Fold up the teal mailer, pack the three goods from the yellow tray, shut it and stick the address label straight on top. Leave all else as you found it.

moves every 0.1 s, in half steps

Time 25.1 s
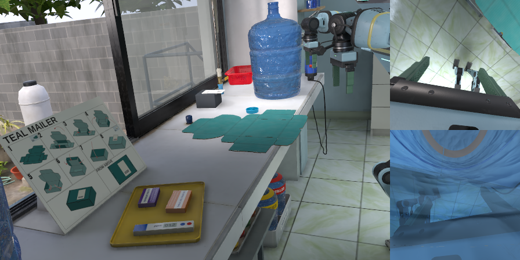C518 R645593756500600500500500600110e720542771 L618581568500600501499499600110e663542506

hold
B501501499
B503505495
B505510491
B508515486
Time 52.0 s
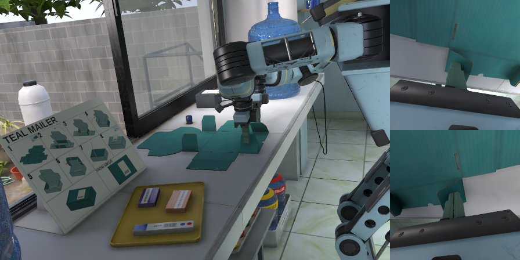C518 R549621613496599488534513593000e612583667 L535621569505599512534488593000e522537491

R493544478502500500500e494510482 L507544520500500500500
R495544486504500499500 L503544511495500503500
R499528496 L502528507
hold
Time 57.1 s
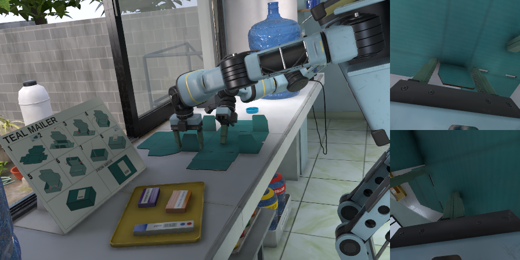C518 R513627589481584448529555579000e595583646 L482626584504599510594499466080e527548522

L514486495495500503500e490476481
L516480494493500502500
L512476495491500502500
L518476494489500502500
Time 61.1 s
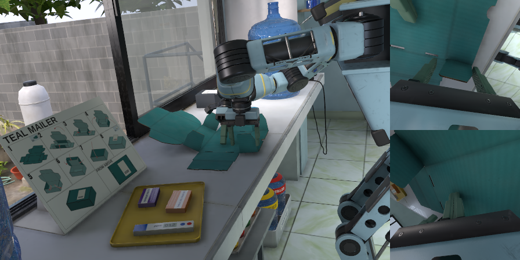C518 R512627589481583448529555578000e595583645 L532620565502600504595499468079e522536491

L471472509490500506500
R502518499 L465472510494500507500
L460472511500500508500
L456474512503500511500
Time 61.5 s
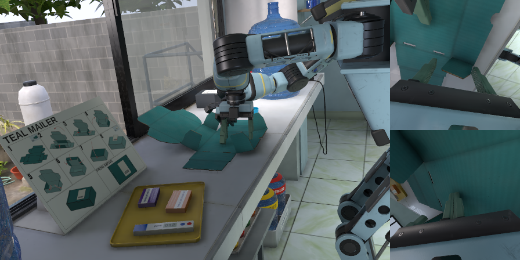C518 R512627590480583448528555578000e595583646 L526614567498600501595502468079e522532494

L451476515504500515492
L449482516505500520500
L447490516507500520489
L449500514507500520500e500494502
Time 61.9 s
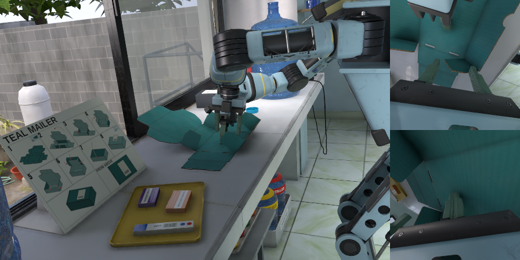C518 R512627590480583449528555579000e595583645 L518610570488599504594513468067e522529494

L452512513507500520500e500498510
L458522510505500520500
L468528507505502520500
L481528502
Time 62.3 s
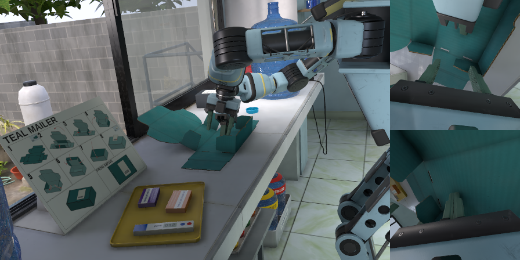C518 R512627590480583448528555578000e595583645 L509609573474596509591528469065e522528496

R506512501
R513482522507496496500 L499526494
R522446546516496494500
R516424570525498498500 L506524493500500502500
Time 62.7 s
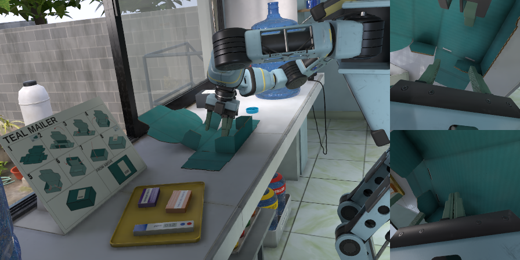C518 R515620596482587455528548583000e596581650 L508610574473596509591528469065e522529496

R510428579533500500500e491448553 L506524493
R500438584538502503500
R489446586540502504500
R469458585536504505500
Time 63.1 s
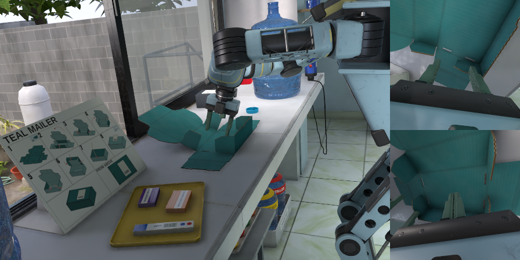C518 R515608612480595478528527592000e594570660 L508610574473596509591529469064e522529496

R450472580532504506500
R432484576527504507500
R420492573525504508500
R414496574524504510500
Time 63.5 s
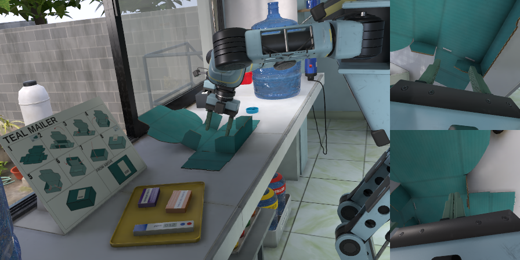C518 R500603631474597501531507595000e587561657 L508610574473596509591529469064e522529496

R419496569522504510500
R451498542515502508500
R482500514
hold
